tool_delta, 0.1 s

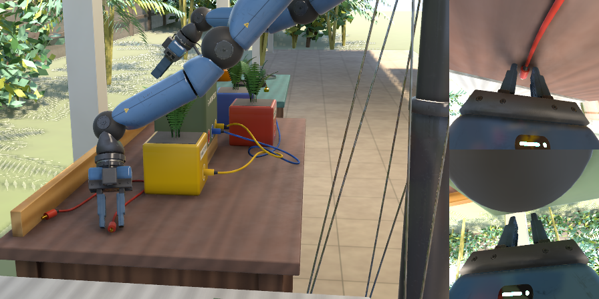R -215 287 2010, -65 75 9, -13 0 -99, 30. L -255 523 1319, 7 87 -50, 99 0 12, 30. Base. Camera 1361, 0 26 97, 100 1 0

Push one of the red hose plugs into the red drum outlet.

R500500499 L500501500501501500470 B500500500
